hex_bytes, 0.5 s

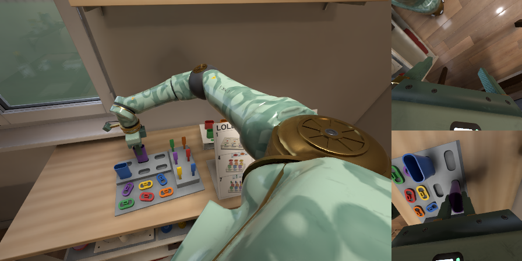R -240 513 435, -1 100 0, -30 -1 95, 24. L -470 616 -275, 0 100 0, -58 0 -81, 110. Base. Head -54 43. Camera 1414, 0 68 73, 100 0 0

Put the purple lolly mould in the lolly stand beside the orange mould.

59B8134027FB803831FFF800800800800800800000800800800800800
